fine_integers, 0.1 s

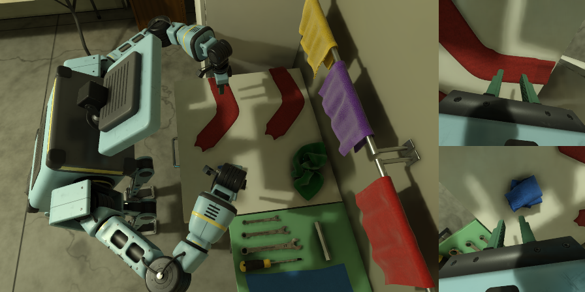R 537 -221 214, 9 21 -97, 36 91 22, 30. L 568 225 196, 0 1 -100, -3 100 1, 36. Base. Camera 445 -549 1212, 6 44 -90, 99 -16 -1
53737,-22086,21371,5728,30229,3392,2980,56828,22545,19555,-473,31363,94,3569,0,0,0

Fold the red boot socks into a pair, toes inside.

53989,-22105,21581,5823,30265,3029,2980,56830,22533,19589,-470,31362,94,3569,-1,-3,0
